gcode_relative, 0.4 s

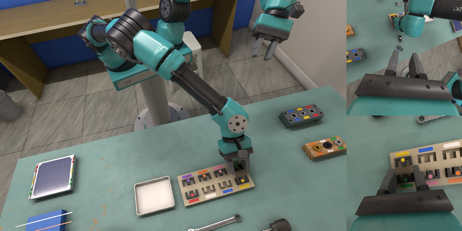R 821 27 38, 64 -15 -75, -23 -97 0, 41. L 623 214 290, 43 -60 -67, -68 -71 19, 28. Camera 953 -221 663, -56 20 -80, 45 89 -9

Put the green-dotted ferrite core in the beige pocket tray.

T1 G91 G1 X-0.2 Y0.0 Z-2.6 A0.0 B0.0 C0.0 S51.3
